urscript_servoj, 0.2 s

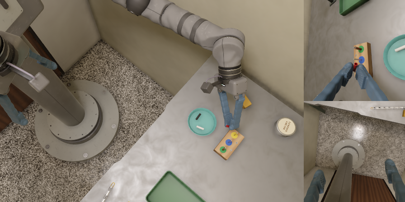R joints 113 34 -76 124 -102 124 -138, 327 -94 1173, 0 0 -100, 18 -98 0, 124. L joints 48 18 -23 64 -143 79 45, 767 157 893, 49 -55 -68, -64 30 -71, 6. Camera 666 -147 1736, -17 27 -95, 86 51 -1
servoj([1.9723, 0.5915, -1.3290, 2.1705, -1.7818, 2.1690, -2.4087]) # right
rq_move(0) # right
servoj([0.8375, 0.3215, -0.4059, 1.1139, -2.5042, 1.3760, 0.7834]) # left
rq_move(242) # left

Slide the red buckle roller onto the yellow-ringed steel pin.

servoj([0.8188, 0.2644, -0.2971, 1.0515, -2.5152, 1.3316, 1.2574]) # left
rq_move(241) # left
